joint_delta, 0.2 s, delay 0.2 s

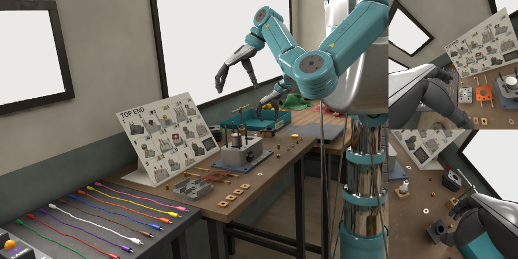R joints -25 18 13 118 13 -58 14, 313 -374 92, 0 0 -100, 97 -26 0, 44, tips 15 17 125, 24 76 126, 6 77 126. L joints 47 26 -48 124 25 -108 57, 435 118 329, 0 0 -100, -100 0 0, 96, tips 15 12 123, 21 -106 124, 4 -106 125. Torso joints 510. Base. Camera 410 1212 498, 16 -95 -26, -99 -14 -10

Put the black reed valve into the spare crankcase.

R502497496477497522496501t500500500i500500500m500500500 L500500500500500500500500 B500500500
